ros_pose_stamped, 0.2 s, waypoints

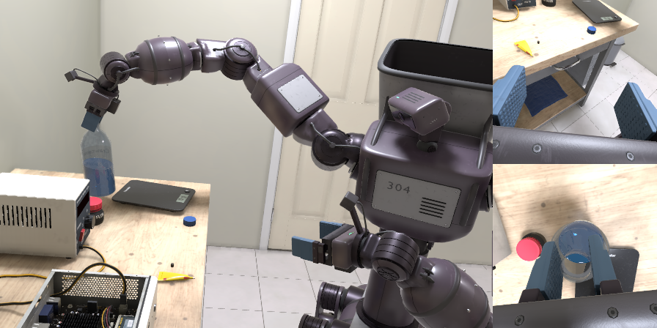R 424 -857 1140, 14 -35 -93, -88 -47 4, 30. L 558 -160 1068, -25 -95 -21, -97 25 0, 94. Camera 1403 36 1516, -87 -37 -34, -42 90 10
right_pose: {position: {x: 0.4240, y: -0.8568, z: 1.1396}, orientation: {x: 0.843, y: -0.503, z: 0.154, w: 0.115}}
right_gripper: {position: 0.0299}
left_pose: {position: {x: 0.5578, y: -0.1596, z: 1.0678}, orientation: {x: 0.474, y: -0.616, z: 0.385, w: 0.497}}
left_gripper: {position: 0.0940}

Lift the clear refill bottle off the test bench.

right_pose: {position: {x: 0.4370, y: -0.8077, z: 1.1428}, orientation: {x: 0.895, y: -0.414, z: 0.142, w: 0.088}}
right_gripper: {position: 0.0267}
left_pose: {position: {x: 0.5578, y: -0.1591, z: 1.0673}, orientation: {x: 0.474, y: -0.616, z: 0.385, w: 0.497}}
